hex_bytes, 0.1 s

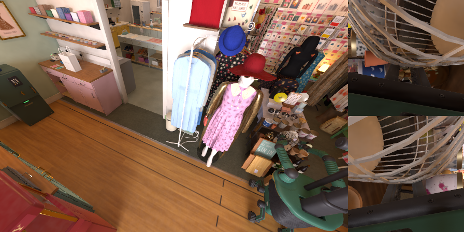R 1921 1506 1078, 27 48 84, 13 -88 46, 22. L 1689 1503 1174, 37 47 80, -22 88 -42, 23. Base. Camera 1675, 4 70 71, 100 -5 0

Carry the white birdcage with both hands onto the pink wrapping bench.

8008B479E800800800CBF7FF752791800800800CCC800800800
